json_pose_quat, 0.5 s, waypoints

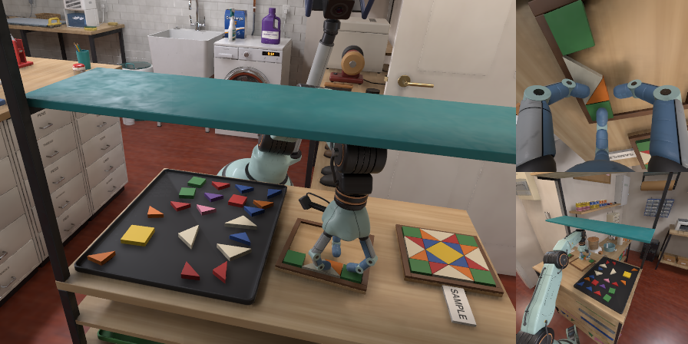R 496 -407 22, 0 -2 -100, 36 93 -2, 38, tips 0 -28 133, 23 13 132, -23 13 132. Base. Camera 776 -973 547, -59 66 -47, 73 69 4
{"arm": {"position": [0.496, -0.407, 0.022], "rotation": [0.000, 0.182, 0.983, -0.011], "gripper": 0.038, "thumb": [0.000, -0.028, 0.133], "index": [0.023, 0.013, 0.132], "middle": [-0.023, 0.013, 0.132]}, "base": [0.000, 0.000, 0.000]}

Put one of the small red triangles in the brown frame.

{"arm": {"position": [0.476, -0.430, 0.040], "rotation": [-0.002, 0.225, 0.974, -0.007], "thumb": [0.000, -0.027, 0.133]}}
